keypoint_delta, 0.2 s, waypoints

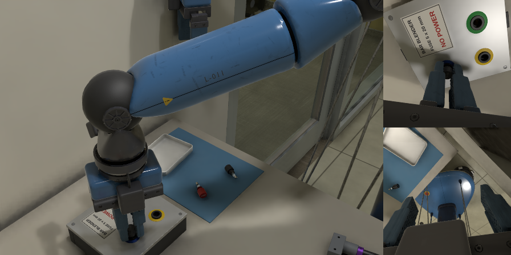R 2 375 778, 0 100 0, -23 0 97, 94. L -88 508 436, 1 100 0, 94 -1 35, 13. Camera 1369, 0 59 80, 100 -1 0

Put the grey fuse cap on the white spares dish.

R500500500 L500497500482501503516501497
